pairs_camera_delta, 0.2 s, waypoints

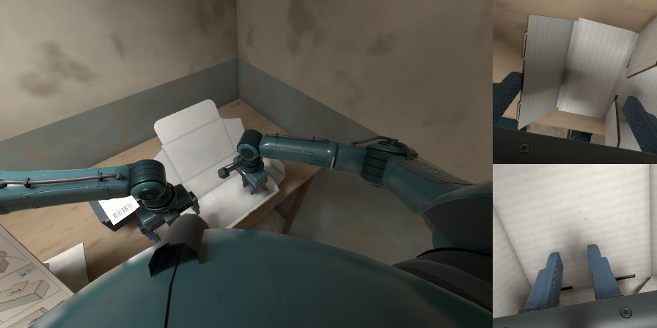R 10 80 676, -1 63 78, -63 -61 48, 28. L -188 160 534, -2 63 78, 77 -48 41, 110. Base. Camera 591, 0 -63 -78

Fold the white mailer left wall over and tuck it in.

R: position x=+0 y=+8 z=+7 rotation rx=-0.5 ry=-0.2 rz=+0.2 grip=-1 | L: position x=+24 y=-17 z=+9 rotation rx=+0.5 ry=+0.6 rz=-0.5 | base forward=+0 left=+0 turn_left=+0.0
